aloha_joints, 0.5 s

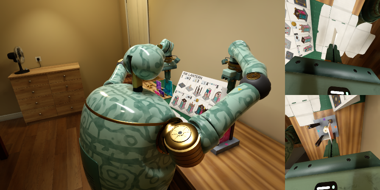R joints 123 13 -93 57 153 -124 9, 598 -93 299, 1 8 -100, 98 -18 0, 2. L joints 120 48 -83 93 161 -138 1, 500 259 298, -2 -8 -100, -98 20 0, 2. Torso joints 259. Base. Camera -246 -526 660, 53 76 -39, 81 -59 -6
[2.102, 0.843, -1.444, 1.617, 2.817, -2.410, 0.009, 0.02, 2.148, 0.233, -1.628, 0.987, 2.669, -2.157, 0.152, 0.02, 0.259, 0.000, 0.000, 0.000]

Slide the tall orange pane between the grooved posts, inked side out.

[2.102, 0.843, -1.444, 1.617, 2.817, -2.410, 0.009, 0.00, 2.129, 0.241, -1.625, 1.004, 2.641, -2.135, 0.144, 0.00, 0.259, 0.000, 0.000, 0.000]
